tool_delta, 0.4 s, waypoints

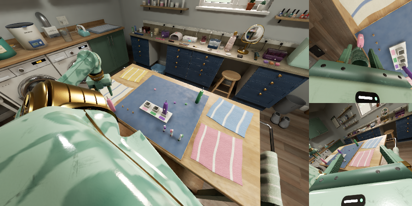R 421 354 -152, 7 4 100, 97 23 -8, 110. L -291 429 445, 0 100 -1, 97 1 25, 50. Base. Camera 601, 0 75 66, 100 0 0

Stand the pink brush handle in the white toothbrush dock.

R500500500 L499500581500500500500 B500500500
